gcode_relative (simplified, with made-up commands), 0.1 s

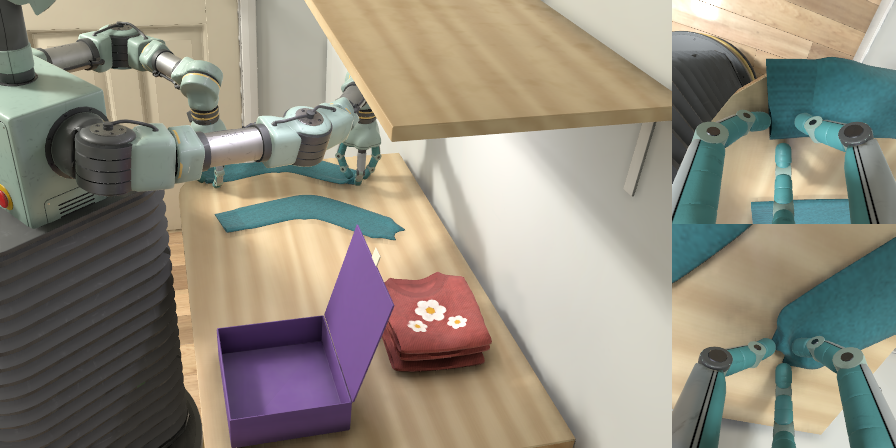R 661 -250 16, 0 4 -100, 72 70 3, 21, tips 0 -19 147, 16 9 146, -17 9 146. L 422 -16 16, 6 1 -100, 98 19 6, 31, tips 0 21 147, 21 -12 146, -21 -13 147. Base. Camera -532 -1182 890, 64 53 -56, 66 -75 4

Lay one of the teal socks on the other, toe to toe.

T1 G91 G1 X0.2 Y0.9 Z0.2 A0.0 B0.0 C0.0 S13.6
T1 M100 (thumb) 0.0 2.2 0.2
T1 M100 (index) -1.6 -1.2 0.0
T1 M100 (middle) 1.0 -0.6 0.3
T2 G91 G1 X1.3 Y0.1 Z-0.1 A0.0 B0.0 C0.0 S22.2
T2 M100 (thumb) 0.0 -1.5 0.0
T2 M100 (index) -1.2 -0.1 0.0
T2 M100 (middle) 2.0 1.2 -0.1
